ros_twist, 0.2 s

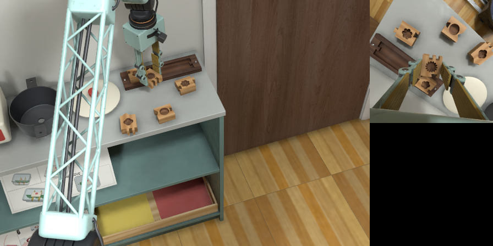R 833 -375 95, -1 0 -100, -51 86 1, 54. Camera -590 -135 1521, 62 -15 -77, -30 -95 -5

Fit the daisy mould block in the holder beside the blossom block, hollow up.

twist: {linear: {x: 0.080, y: -0.024, z: 0.006}, angular: {x: 0.00, y: 0.02, z: 1.60}}
gripper: {position: 0.042}
